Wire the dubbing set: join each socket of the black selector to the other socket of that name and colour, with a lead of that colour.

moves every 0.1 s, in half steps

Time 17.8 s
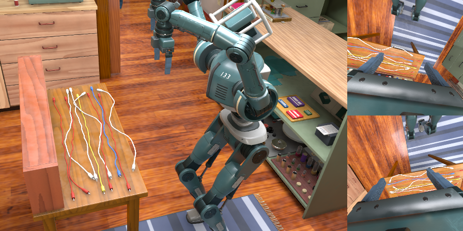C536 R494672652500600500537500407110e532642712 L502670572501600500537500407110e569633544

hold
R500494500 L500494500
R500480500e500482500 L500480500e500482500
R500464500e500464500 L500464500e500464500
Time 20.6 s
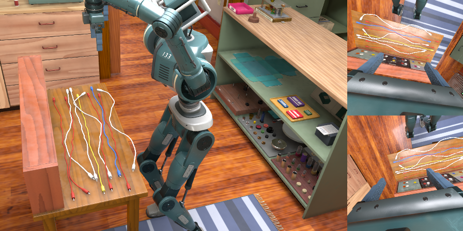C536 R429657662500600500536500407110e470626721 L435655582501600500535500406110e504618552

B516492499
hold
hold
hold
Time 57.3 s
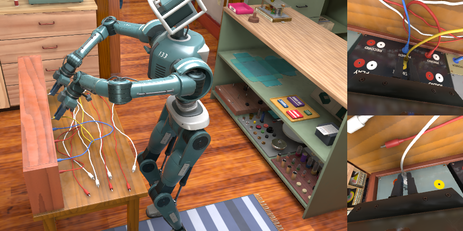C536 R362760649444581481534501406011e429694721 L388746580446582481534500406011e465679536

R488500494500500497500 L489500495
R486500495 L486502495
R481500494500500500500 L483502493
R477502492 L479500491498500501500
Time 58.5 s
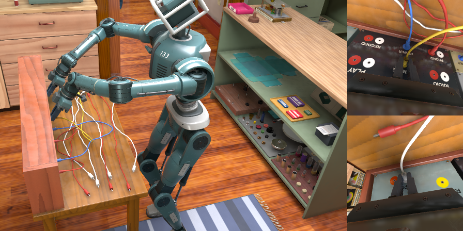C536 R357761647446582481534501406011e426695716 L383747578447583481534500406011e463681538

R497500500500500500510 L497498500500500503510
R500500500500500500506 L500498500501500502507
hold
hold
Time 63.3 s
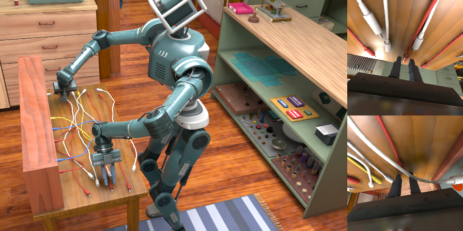C536 R374771665478582553407500462020e421704698 L458770507521582447593499536021e501688501

R512504472 L500510497
R511502475 L500510497
R509500479 L500508497
R509500479 L502506499
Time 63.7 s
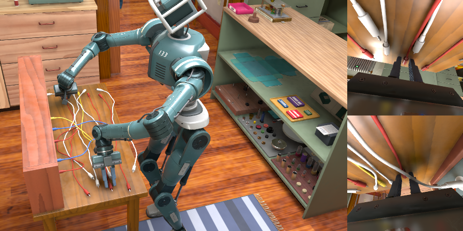C536 R376772660478582553407500462020e420705694 L458773506521583448593499536021e501689501

R508502480 L502504499
R507502483 L500504500
R503504488
R501504492
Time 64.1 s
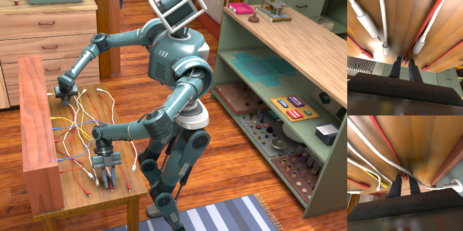C536 R377772657478582553407500462020e420706692 L458773506521582447593499536021e501689501

R501504494
hold
R501504494497500500480 L500504500500500500479
hold
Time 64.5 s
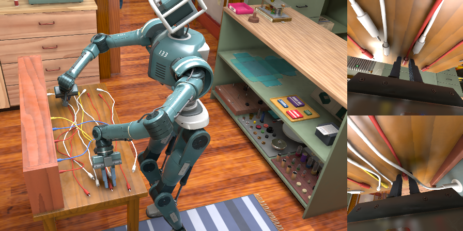C536 R377772657478582553407500462013e420706692 L458773506521582447593500536018e501689501

R501504494
hold
hold
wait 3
R500496497 L498496501
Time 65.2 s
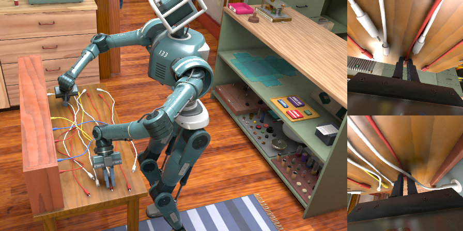C536 R377772656478582553407500462011e420706692 L458773506521582447593500536011e501689501

R501486494 L496486505
R501470494500496500500 L489470515500504500500
R501462494501490502500 L479458530500508500500
R499464496501482502500e495476511 L465456547500516500500
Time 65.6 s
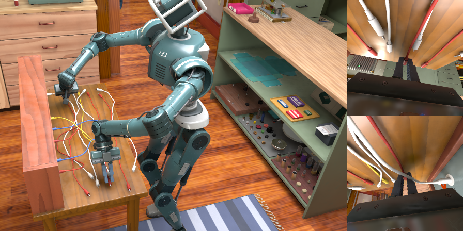C536 R378767655476582552409499459011e420704693 L456767510519582447594499533011e500687501

R496470498502474499500 L453460561500522500500
R493474500502470499500 L444464570500528500500
R493478500500468500500 L441466575500530500500
R493478500500466500500 L439466576500530500500
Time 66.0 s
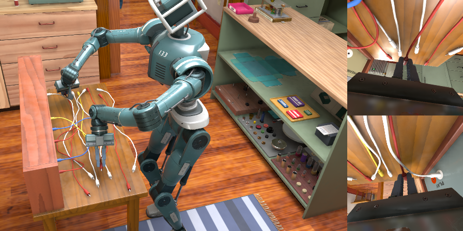C536 R377761654466582547419500441011e420700698 L445760524509582444599499515011e490684507

R493478500500464500500 L439468576500530500500
R493478500500466500500 L439468576500530500500e445478547
R494478499500466500500e506478533 L440468578500532500500e448478545
R493482500500464500500 L437468580500534500500
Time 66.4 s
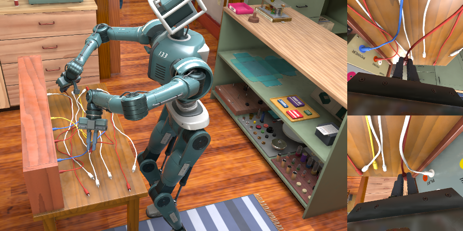C536 R375757655455582537437500423011e421696705 L433753540496582443600499492011e479680516

R488484501500462500500 L434472582501536502500
R485492503500460500500 L428480589501542502500
R481494504500456500500 L423482595500548500500
R479498505500454500500 L423484598500552500500
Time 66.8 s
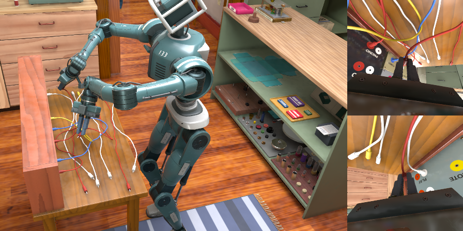C536 R372754655446581522462500408011e424693713 L418748558480582447593499463011e469678528

R479500505500454500500 L421486599501554502500
R479500505500454500500 L421488599501554502500
R479500505500454500500e521488536 L422488601501554502500
R479500505500452500500e523484538 L422488603500554500500
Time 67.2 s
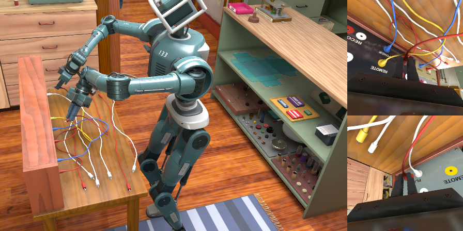C536 R368754656442581503495500400011e429691721 L402745579461582459572500431011e462677541

R481500504500454500500 L423488602502552499500
R482500506500456500500 L427494597503550500500
R484500505500460500500 L432500591501546502500
R485500503500470500500 L447522573501534502500
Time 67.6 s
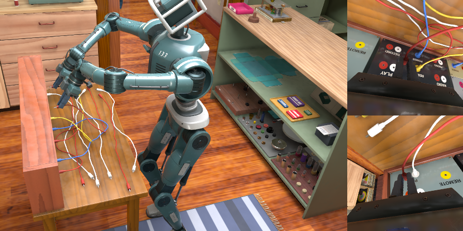C536 R364754657444581485526500404011e433690727 L387744600449583476543500410011e458679555

R486502505500482500500 L461542553501522502500
R488506504500492500500 L475560530
R488514501 L482564516
R489522498 L486556508500500500500
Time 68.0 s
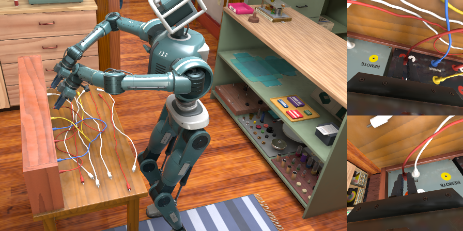C536 R361755658445581480534500406011e433690727 L380754608447583481534501406011e456687564

R490526497 L488544501
R493522497 L492530499
R494514499 L496518498
R497508500
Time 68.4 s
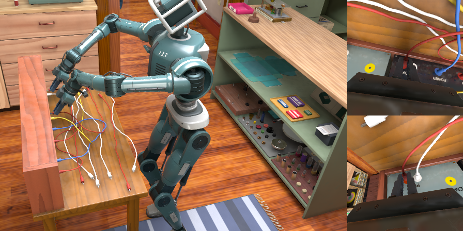C536 R359760657445581480534500406011e432692725 L378761609447583481534501406011e456692567

L499502498
hold
hold
hold
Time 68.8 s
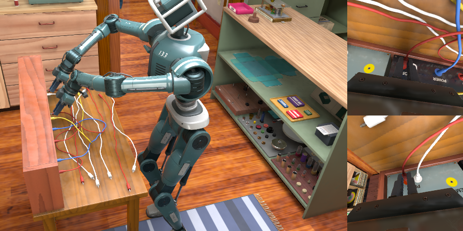C536 R359760657445581480534500406011e432692725 L378761608447583481534501406011e456692567

hold
R496500498 L497500500
R493500497 L493500497
R489502495 L488500497
R486502495 L486502495
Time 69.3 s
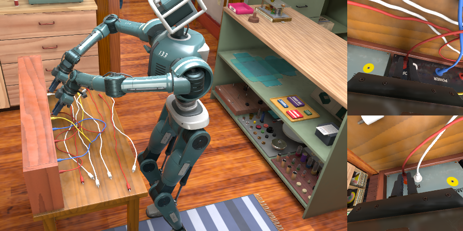C536 R358760657445581480534500406011e431692724 L377761608447583481534501406011e456692567

R483502493 L484502495
R479500491 L479500491500500503500
R470498489500500503500 L473498487498500504500
R461496486497498507500 L466498483
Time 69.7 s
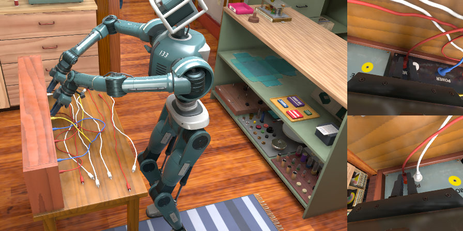C536 R356761656446582481534500406011e429693722 L374762607447583482534501406011e456694570

R461496486 L467498482497500507500
R458496486496500508500 L464498481
Re489494485 L464498481
R465494489
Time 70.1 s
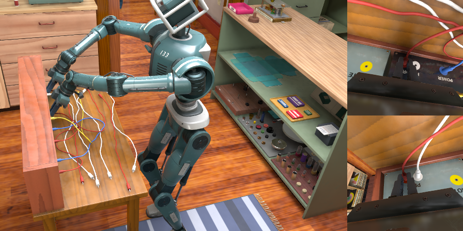C536 R354761655447582480535500406011e428692720 L373762607447583482534501406011e457695571

hold
hold
R484498495498500504500 L485498493498500504500
R497498500498500501510 L499500498500500500510
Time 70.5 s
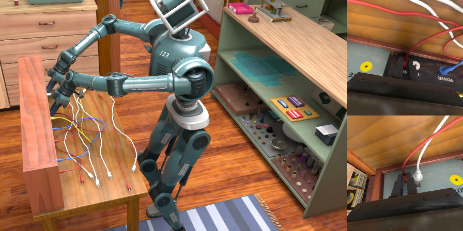C536 R354761655447583480535500406011e428692720 L373762607447583481534500406011e456695571

R502500499500498500507 L500500500500500500507
R502500499 L500500500
R503502500500500500500
R501498502
